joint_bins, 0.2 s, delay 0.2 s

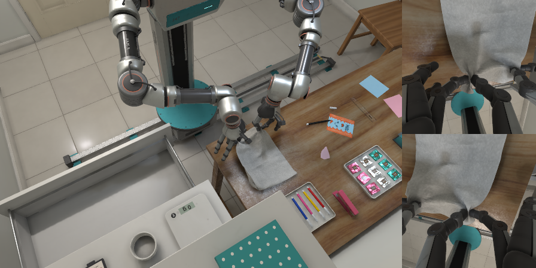R joints 74 26 -92 92 74 -69 147, 643 -84 808, 10 19 -98, 20 -96 -17, 0, tips 0 -10 145, 23 100 132, 0 7 145, -23 99 132. L joints 84 17 -105 64 -84 61 -53, 645 38 819, 10 -19 -98, -17 -97 17, 1, tips 0 11 145, 23 -64 146, 0 -7 144, -23 -64 147. Torso joints 668. Base. Camera 1046 -501 1857, -42 25 -87, 50 87 1

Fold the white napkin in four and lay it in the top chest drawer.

128 128 128 128 128 128 128 0 128 128 128 128 128 128 128 128 128 128 128 128 128 128 128 128 128 128 128 0 128 128 128 128 118 126 128 128 128 128 118 126 128 128 128 128
